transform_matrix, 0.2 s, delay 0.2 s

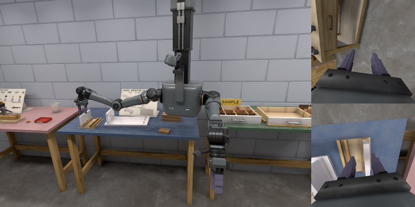R 183 -910 150, 6 -5 -100, 30 -95 7, 46. L 810 315 180, 50 7 -86, -84 -23 -50, 50. Base. Camera 1432 300 748, -89 -33 -32, -34 94 -4
right matrix: 0.952 0.300 0.057 0.183 0.303 -0.952 -0.052 -0.910 0.039 0.067 -0.997 0.150; gripper: 0.046
left matrix: 0.231 -0.836 0.497 0.810 -0.971 -0.226 0.071 0.315 0.053 -0.499 -0.865 0.180; gripper: 0.050
base: 0.000 0.000 0.000

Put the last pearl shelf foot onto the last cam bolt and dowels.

right matrix: 0.980 0.199 -0.003 0.143 0.199 -0.980 -0.003 -0.934 -0.004 0.003 -1.000 0.149
left matrix: 0.232 -0.836 0.497 0.811 -0.971 -0.226 0.072 0.315 0.053 -0.500 -0.865 0.180
